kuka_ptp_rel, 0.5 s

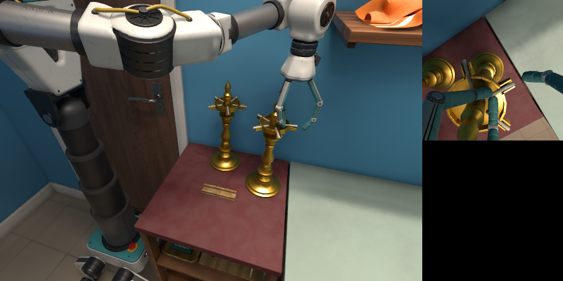R joints 78 -13 -72 47 68 -97 119, 661 157 282, -1 1 -100, 46 -89 -1, 35, tips 0 -7 200, 48 28 199, -7 5 200. Torso joints 523. Camera 619 -445 638, -24 76 -60, 95 30 -1

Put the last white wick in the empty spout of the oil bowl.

GRIP(37.9)
SET_thumb({thumb_x 0.0, thumb_y -7.3, thumb_z 0.8})
SET_middle({middle_x -6.7, middle_y 8.7, middle_z 1.2})
